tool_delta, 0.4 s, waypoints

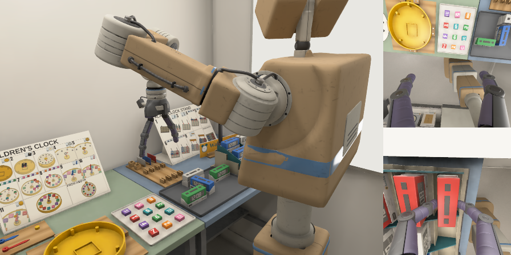R 455 526 1440, -6 99 8, 69 10 -72, 34, tips 0 -25 146, 0 25 146. L -108 297 819, 0 100 0, 62 0 79, 126, tips 0 75 146, 0 -74 147. Base. Camera 636, -1 29 96, 100 3 0

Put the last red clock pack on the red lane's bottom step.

R500502519501500500485t500512497i500482495 L500500500 B500500500
